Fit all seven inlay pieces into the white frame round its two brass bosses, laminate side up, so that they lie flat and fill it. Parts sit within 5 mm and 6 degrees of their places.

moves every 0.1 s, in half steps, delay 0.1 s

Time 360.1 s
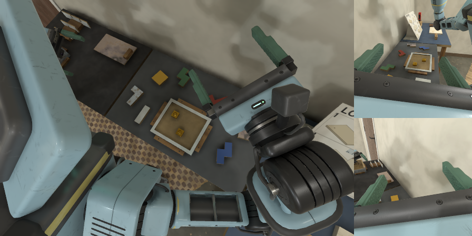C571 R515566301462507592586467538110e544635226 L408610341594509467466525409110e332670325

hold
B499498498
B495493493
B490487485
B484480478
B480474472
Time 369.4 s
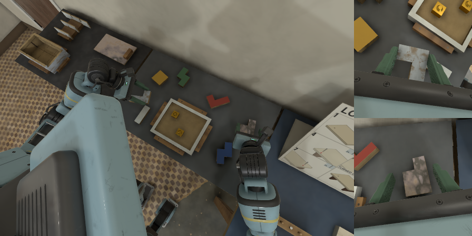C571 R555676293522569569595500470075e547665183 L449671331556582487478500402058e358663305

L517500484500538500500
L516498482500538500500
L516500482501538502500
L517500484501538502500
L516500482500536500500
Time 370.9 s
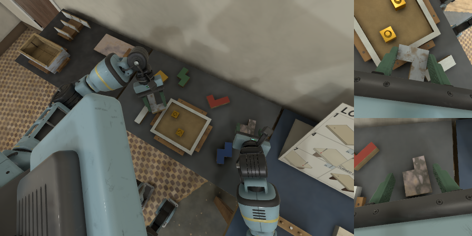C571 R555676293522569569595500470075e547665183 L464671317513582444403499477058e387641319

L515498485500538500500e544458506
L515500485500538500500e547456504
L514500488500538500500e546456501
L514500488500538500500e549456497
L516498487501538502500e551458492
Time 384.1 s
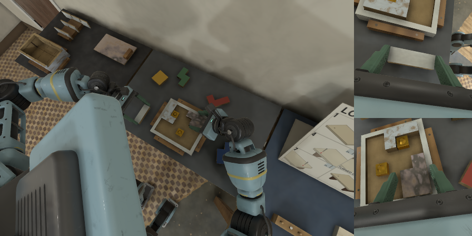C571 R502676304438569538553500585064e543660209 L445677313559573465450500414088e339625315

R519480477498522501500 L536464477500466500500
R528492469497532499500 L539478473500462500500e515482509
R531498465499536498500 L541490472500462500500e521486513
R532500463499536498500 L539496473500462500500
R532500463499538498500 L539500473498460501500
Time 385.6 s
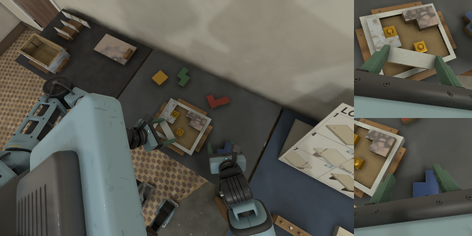C571 R526673276496573569600500505075e551661171 L476670292559573534551499414088e382635322

R522526476498526501500 L539500473500460500500e609512470
R513524484500516500500 L537502474501462502500e605488472
R506516493500506500500 L535504475501462502500e603470471
R503508497 L531506476500466500500e587466470
L525514481500474500500e565472473
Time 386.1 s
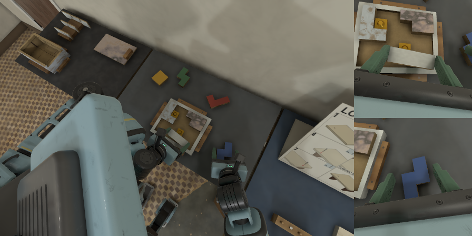C571 R531679271507573568599501489075e549663164 L486671285542573553579500438088e410636314

R498500501 L515516489500484500500e540480481
L507512497500492500500e518484492
L502506499e506488500
L500502500e501494502
hold
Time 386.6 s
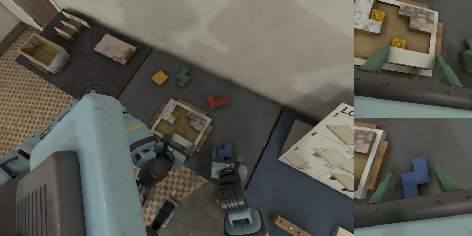C571 R530679271507573568599501489075e549663164 L489674283536573557585500447088e420630310

hold
L500500500
R500502500 L498502501
R500506500 L499504503500498500500e501490502
R500508500 L497504503498498501500e502482504
R501510502 L498504505e502480504
R501510502 L497506503e501484502
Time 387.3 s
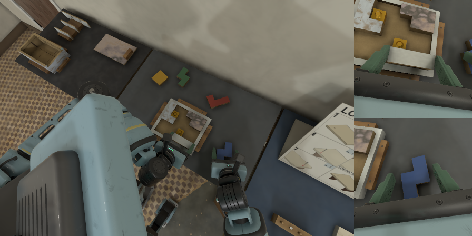C571 R530680271507573568599501489075e548663164 L489675283536574557585500448088e421628310

R500508500 L499508503e504488498
R500508500 L500510500e506488498
R502510499 L500512500e504486500
R502508499 L500510500e507486497
R500508500 L500512500e507488497
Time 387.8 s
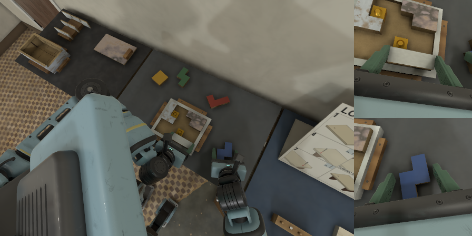C571 R531682272507573568599501489075e548664163 L489677284535574557585500448088e421624311

R500506500 L500512500e506488498
R500504500 L500510500e508488494
L499508498e506488498
L499506498
hold
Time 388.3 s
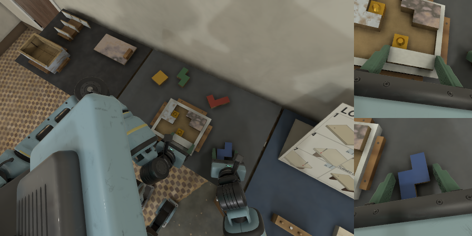C571 R531684272507573568599501489075e547664163 L489680284535574557585500448088e423621310

hold
R500500500500500500474 L500500500501500502510
L500500500501500502506
L502500499500500500500
hold
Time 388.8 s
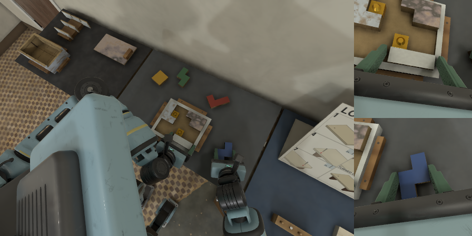C571 R531684272507573568599501489058e547664163 L489680284535574557585500448094e423621310

R500498500
R500494500 L500496500
R498486501502498499500 L500488500
R490470508502494499500 L499474503
R482458518500488500500 L496464510500500500481
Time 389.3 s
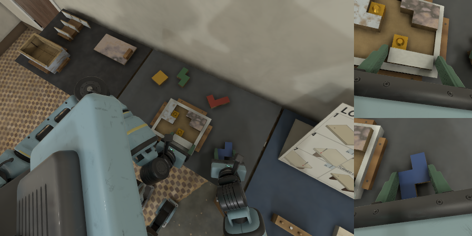C571 R530681272507573568599500490058e548664163 L489678283535574557585500448094e423620310

R467458531498476501500 L490466532500502500500
R457462542500468500500 L484476556502504499500
R451474549500464500500 L476486579502508499500
R449488549500462500500 L470496595502510499500e408476545
R449494549501460502500 L467498604502510499500e403480538
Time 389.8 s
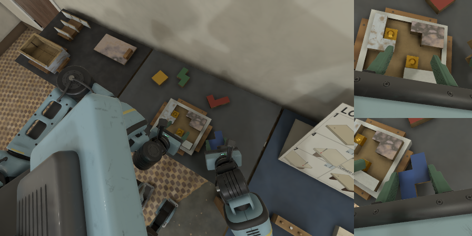C571 R520672282489573567599500516058e550662176 L485672297538573556583500444075e413615317

R449498549501460502500 L467500604502510499500e404484529
R449500549502462499500 L467500604502510499500e405490522
R448500547502462499500 L467500604503510497500e407490517
R448500547500460500500 L467500603501510497500
R449500549500460500500 L469498602502510499500
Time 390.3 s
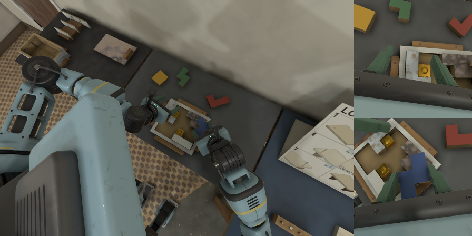C571 R506672295465572559586500550058e548662193 L476672325544572554577500436075e387610324

R449500549500462500500 L469498604504510498500
R448500547501462502500 L467502604504508498500e441494498
R450500547501462502500 L468508600501508497500e449494497
R454504545500464500500 L471514597501510497500e462500496
R463512537500472500500 L476524577502508499500
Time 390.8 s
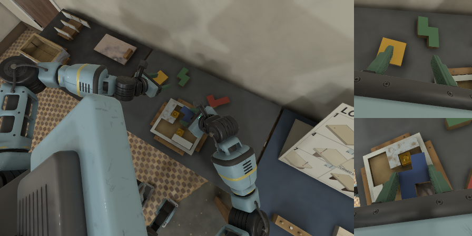C571 R491673309444572541560501580058e539659216 L467673356551570551570500429075e367609325

R474516526502480499500 L482524555502504499500
R485518511500490500500 L491522525500502500500
R495506504500496500500 L498510510
hold
hold
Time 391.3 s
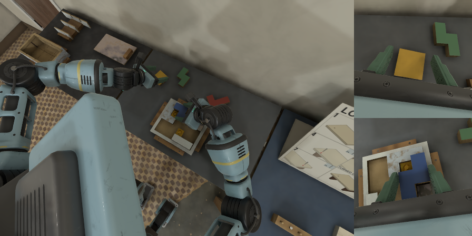C571 R487675313441572535551501586058e536658221 L464677364552569550569500427075e365611324

hold
R502502499 L500504500
R502506499499502498500 L500508500
R502508499 L500510500
R502510499 L500512500
R500510500 L502512499
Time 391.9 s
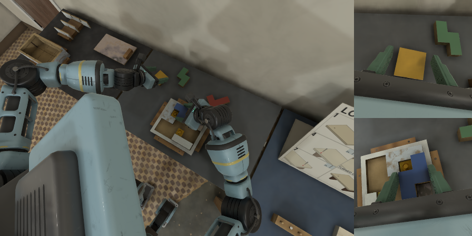C571 R487677313441573536552500585058e536658221 L464679364552569550569500428075e365612324

R500510500 L502510499501500497500
R500510500 L500510500
R500512500 L498512501
R500512500 L500510500
R500510500
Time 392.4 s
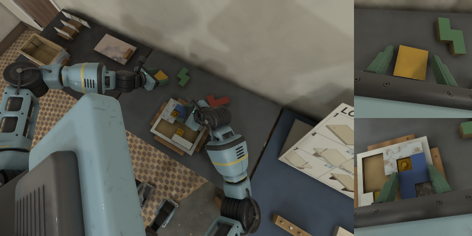C571 R487680313441573536552500585058e536659220 L464682364553568550569500428075e365615324

R501508502
hold
R500502500
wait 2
R500502500500500500510 L500500500500502500474
R500502500500500500506
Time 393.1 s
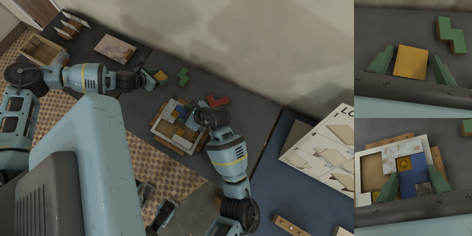C571 R487681313441573535552500585058e535659220 L464683363553568550569500428075e366615324

hold
hold
R500498500 L500498500
R500494500 L500494500
R500486500 L502484495500498500500
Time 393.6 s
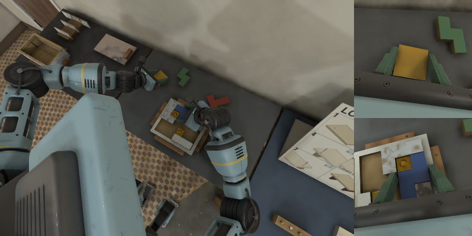C571 R487681313441573535552500585064e535659220 L464683363553568550568500427058e365615324

R501474502 L508470484e503478501
R506466504500504500481 L517458467500496500500
R517468510500512500500 L529456440500494500500
R533476517499520498500 L541462416500490500500e538486504
R547488524499530498500 L546476407500490500500e560492503
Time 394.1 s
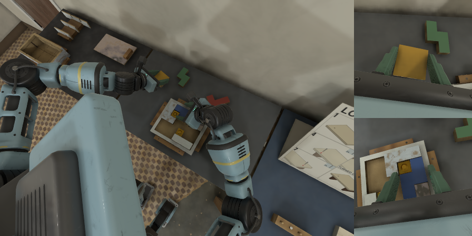C571 R489675314443573538556500583050e537657221 L468674356552568551570500429058e367611325

R554496532498536496500 L547488405500490500500e570498501
R558498535497538497500 L546496403500490500500
R559498534497538499500 L548500402500490500500
R561502533497538499500 L548502402500490500500e592512488
R559504532497538497500 L548500402500490500500e594506483
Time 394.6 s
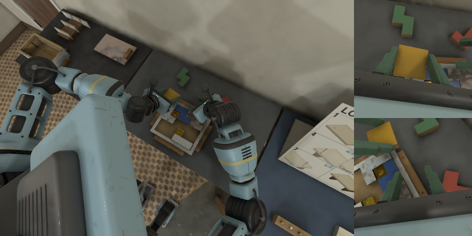C571 R503673322459575552579501562045e539655221 L480671330547568556577500436058e386612325

R557508533497538497500 L546498403500490500500e596508475
R553516530497536499500 L546500403500490500500e600516465
R544524523499528498500 L545504405500490500500e599518457
R531526517499520498500 L545508410500490500500e593522453
R515520509 L536512429500492500500e570520460
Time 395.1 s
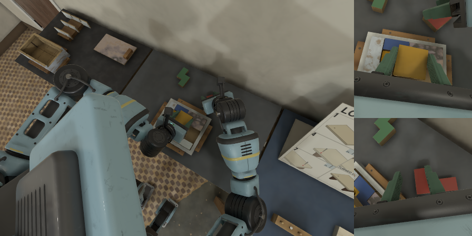C571 R518676330478577560594500533045e538653223 L493671304541569560583500444058e412615317

R503510503 L523516451e548516469
L512514476499498498500
L503508492
R500498500500502500500
L500502500
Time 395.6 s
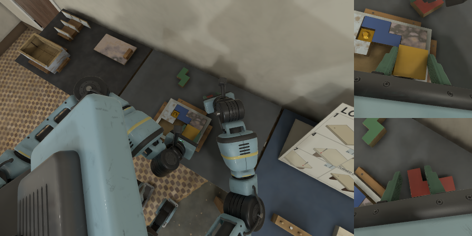C571 R520679331481577561596500529045e538654223 L499674292538568562585500448058e424619310

hold
hold
R500502500
R500506500 L499504503
R500510500 L499508503
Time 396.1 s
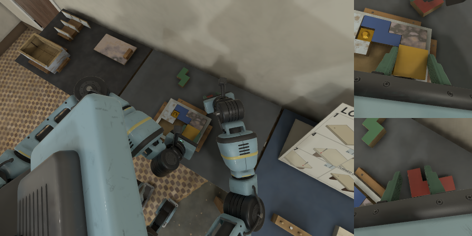C571 R520679331482577561596500529045e538654223 L499675292538569562585500448058e424619310

R501512502500498500500 L499510503
R501512502 L500510500
R500512500 L500512500
R500512500 L502512499
R500512500 L500510500
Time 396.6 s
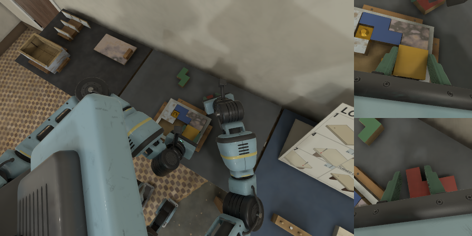C571 R520683331481577561596500529045e537656223 L499678293538569562585500448058e424621309

R500510500 L500510500
R500506500 L500510500
L500510500
hold
hold
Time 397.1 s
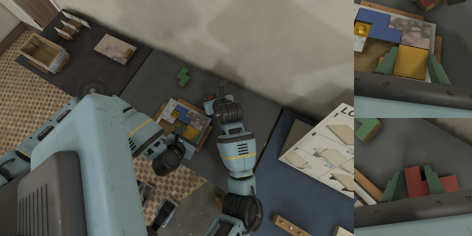C571 R520684331481577561596500529045e537656223 L499680293538569562585500448058e424622309

R500500500500500500474 L500502500500500500510
L500502500500500500506
hold
R500500500
R500498500 L500500500
R500494500 L500496500
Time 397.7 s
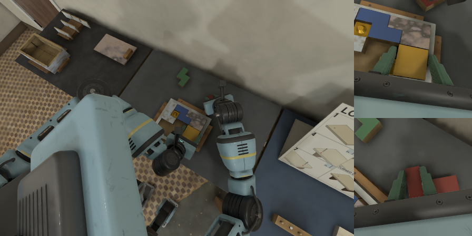C571 R520684331481577561596500529028e537656223 L499680293538568562585500448064e424623309

R500484500 L500488500
R500470500500504500500 L501474502
R500458500500508500500 L497464508501500502511
R500456500500514500500 L488462524499500503500
R502460499500520500500 L481468547496502502500
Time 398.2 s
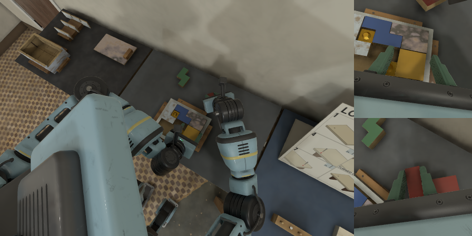C571 R520676331485577562597500524028e538653224 L498673295538569562585501447075e422618311

R503476501500522500500 L469482571494502502500e434470540
R501488502500522500500 L461492588495504504500
R500496500498524501500 L457498594495504504500
R500500500497524499500 L458500593494504502500
R497502499499522498500 L459500595494504502500
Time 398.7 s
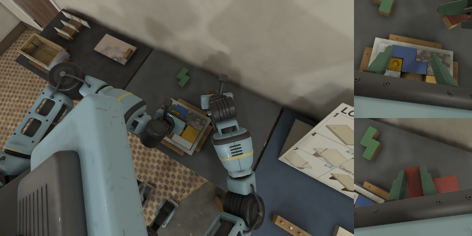C571 R521672331497578563600501504028e537653225 L489671315538572558583500445075e406614320

R487500495500522500500 L457500596495504504500e423486519
R466500481500522500500 L457500594495504504500e432484513
R442500470500522500500 L458498593497504503500e435490510
R421502461500524500500 L458500591495502504500e438494506
R409500458500524500500e479506513 L462500585495502504500e450494504
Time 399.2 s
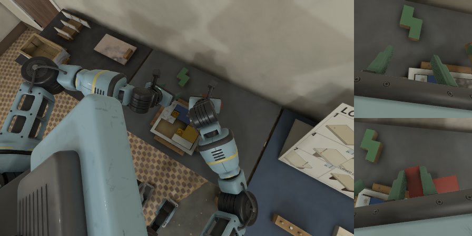C571 R511672327510577562599500483028e534657225 L478671340538576553581500442075e385611325

R405500455500522500500e494482522 L469502567e464496502
R405500453498522501500e494470533 L480502545498502501500
R405498453498524501500e485462543 L490498524
R404502451498524501500e475458549
R405504453498522501500e466456553
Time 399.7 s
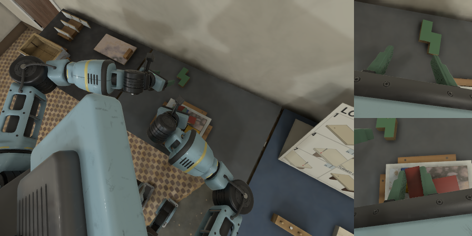C571 R486672314524577559593500462028e529653232 L471671354537578550580500440075e376610325

R411506457498520501500e459458552
R430512466498518501500e462460544
R453516476500512500500e474468530
R478514488e487480516
R492508497e499486507
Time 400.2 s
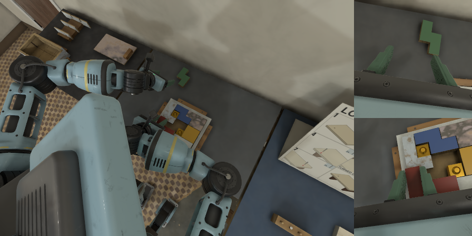C571 R467675305533577555586500449028e520642244 L471671353537578550580500441075e376610325

hold
hold
R500500500
R502502499
R502506499501500502500e504492500
R500508500e505486502
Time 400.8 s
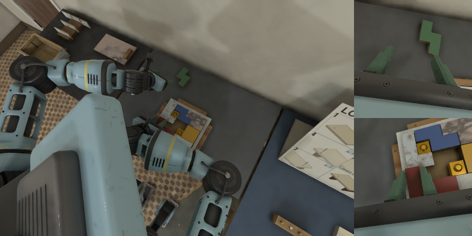C571 R467676304532577554586500449028e520641245 L472671353537578550580500441075e376610325

R500510500e503486503
R499512498e502488504
R500510500e502488504
R500510500e502488504
R500510500e502486504
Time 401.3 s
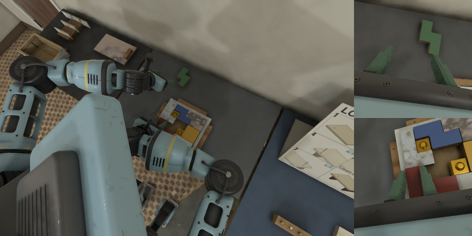C571 R467679304532577555586501449028e521637246 L472671353537578550580500441075e376610325

R500510500e500486504
R497510499e500488504
R497508499e499492503
hold
R500502500
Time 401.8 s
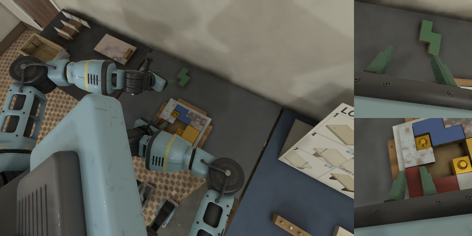C571 R467681304532577554586500449028e521634247 L472671353537578550580500441075e376610325

hold
R500502500500502500510
R500502500500500500506
hold
R500496500 L503500503
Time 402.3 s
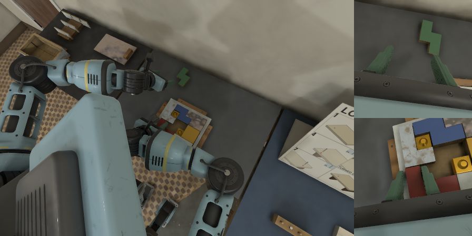C571 R467681304532577555586501449034e521634247 L472671353537578550580500441075e376610325

R500488500e502482506 L510500504
R502474499e504460509 L528500510
R504460498500500500510e508454508 L547498519
R518450490500494500500 L563498528
R537450480500484500500 L571502531
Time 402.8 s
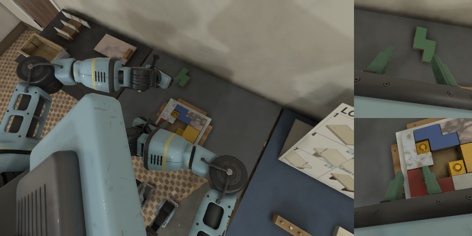C571 R467675304532577555586501449044e522627248 L479671357537578550580500441075e382611325

R559454469502474499500 L563512526
R576458460504466498500 L546530518
R585474454506464498500e612472399 L525536509
R587488453506462498500e608480379 L508530503
R586498451504462498500e596486365 L501516502
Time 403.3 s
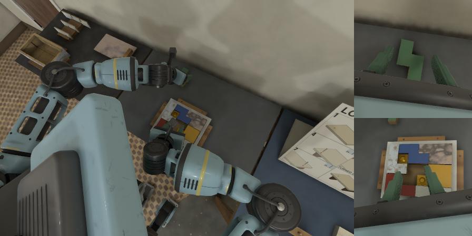C571 R488665293514575565598501479044e551618225 L491677362537578550580500441075e397616322

R586498451504462498500e582486353 L500508500
R586500451504462500500e564484346
R586502451504462500500
R587500453504462500500
R586502451502462499500e514476360
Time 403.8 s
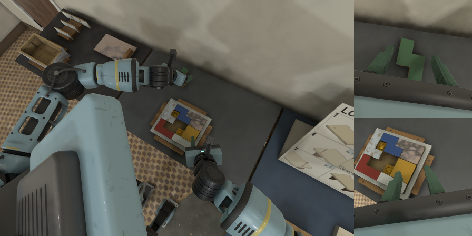C571 R509665281492573568599501511044e565615192 L491678362537578550580500441075e398617322

R572500459503468501500e501476393
R553498471504476500500e497486425
R532500483502486499500e497494460
R514500492500492500500e498494486
Re499500498
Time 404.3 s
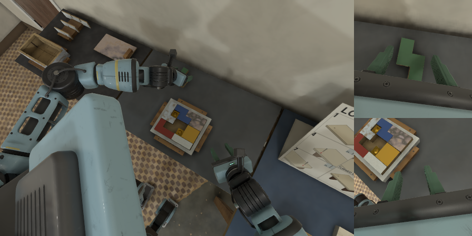C571 R524664272476570567595501533044e566610166 L492678362538578550580500441075e398617322

hold
hold
hold
L499504498501502502500
L499506498
L499512498500500500500
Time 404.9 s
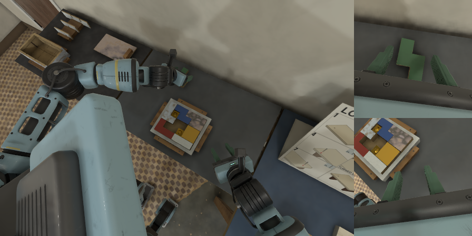C571 R524665272476571567594501533044e566611166 L491678362537578550580500440075e398617322

L500518500
L500516500
L500510500
hold
hold
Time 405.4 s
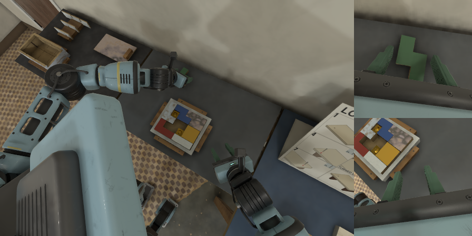C571 R524665272476571567594501533044e566611166 L491682362537578550580500440075e398619322

L500500500500500500474
hold
hold
hold
hold
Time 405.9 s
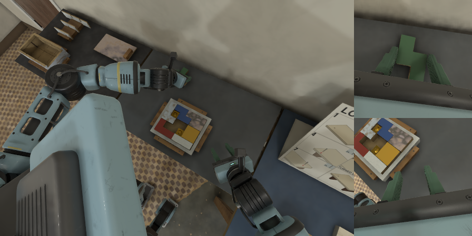C571 R524665272476571567594501533044e566611166 L491682362537578550580500440058e398619322

L500494500
L499488498500502500500
L498474494500504500500
L498464486500510500500e487470505
L497458471500520500500e471470508
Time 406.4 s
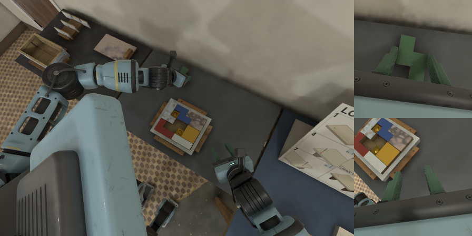C571 R524665272476571567594501533044e566611166 L491678361538578549579500438058e397617322

L494460459500528500500e463474509
L494470448500534500500
L493484447498536501500
L493494447498536501500
L493498447497536499500
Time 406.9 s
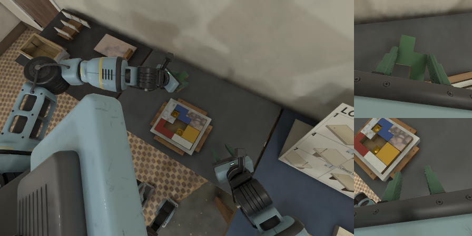C571 R524665272476571567594501533044e566611166 L490670349551578537558500419058e388611324

L494500444499538498500
L492502445500538500500
L492502445500536500500e477492501
L493500447498536501500
L493500447498536501500
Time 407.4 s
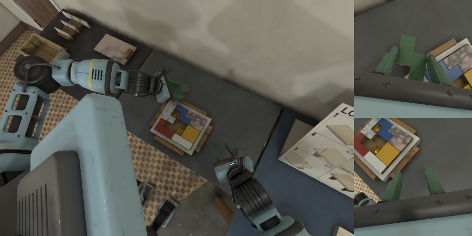C571 R524664272476571567594501533044e566611166 L488670333561578517527500404058e380610325

L492500445500536500500
L492500445500538500500
L492500445498538501500
L492500445498538501500
L490502446500536500500
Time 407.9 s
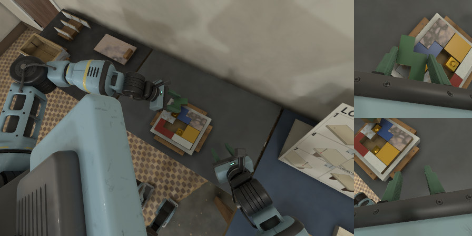C571 R524665272476571567594501533044e566611166 L486670319563578494492499400058e377611325

L490502446499536498500e500506500
L493500447498536501500
L493502447498538501500
L491506447500536500500
L491512458500528500500
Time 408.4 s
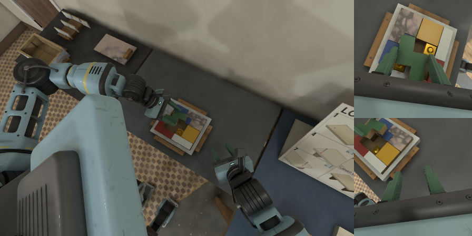C571 R524665272476571567594501533044e566611166 L483671304557577473459499409058e377613325

L495516472500518500500
L498514486500510500500
L500510494
hold
hold
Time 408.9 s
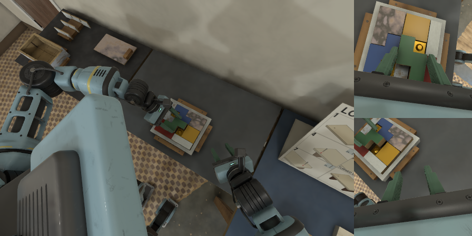C571 R524665272476571567594501533044e566611166 L482674298554577466448499415058e378617325

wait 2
L502502499500502500500
L504506498
L502508499
L500508500
L500508500
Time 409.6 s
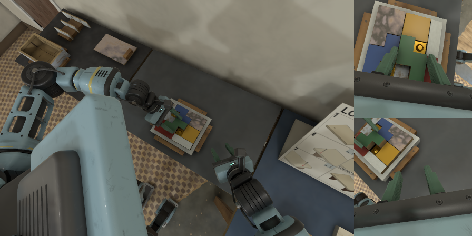C571 R524665272476571567594501533044e566611166 L483675298553577466447499415058e379617325

L500508500
L500508500
L500508500
L499508498
L500506500
